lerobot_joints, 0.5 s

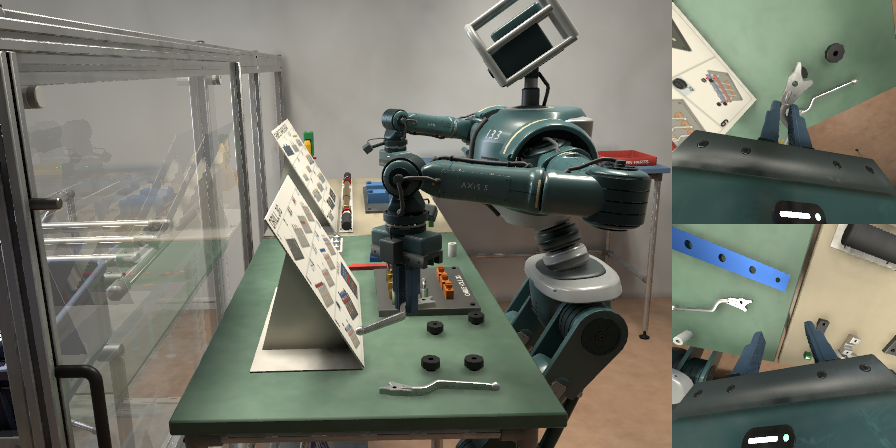R joints 110 96 -99 128 -85 100 4, 300 -400 135, 1 -1 -100, 47 -88 1, 56. L joints 71 93 -66 111 93 -95 63, 345 462 120, 0 1 -100, -69 72 1, 12. Torso joints 369. Base. Camera 427 1428 493, 3 -97 -24, -100 -2 -4
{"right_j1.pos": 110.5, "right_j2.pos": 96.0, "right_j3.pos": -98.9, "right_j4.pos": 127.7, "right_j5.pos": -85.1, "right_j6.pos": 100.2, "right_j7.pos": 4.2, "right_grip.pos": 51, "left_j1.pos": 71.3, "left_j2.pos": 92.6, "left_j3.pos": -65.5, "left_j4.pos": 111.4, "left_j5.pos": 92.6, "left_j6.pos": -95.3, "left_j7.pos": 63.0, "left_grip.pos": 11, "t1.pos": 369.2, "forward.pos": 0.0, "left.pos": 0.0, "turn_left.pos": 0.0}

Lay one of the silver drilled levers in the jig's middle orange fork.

{"right_j1.pos": 110.5, "right_j2.pos": 96.0, "right_j3.pos": -98.9, "right_j4.pos": 127.7, "right_j5.pos": -85.1, "right_j6.pos": 100.2, "right_j7.pos": 4.2, "right_grip.pos": 51, "left_j1.pos": 71.2, "left_j2.pos": 87.8, "left_j3.pos": -62.0, "left_j4.pos": 124.7, "left_j5.pos": 94.7, "left_j6.pos": -98.1, "left_j7.pos": 32.0, "left_grip.pos": 0, "t1.pos": 369.2, "forward.pos": -0.1, "left.pos": 0.0, "turn_left.pos": 0.0}
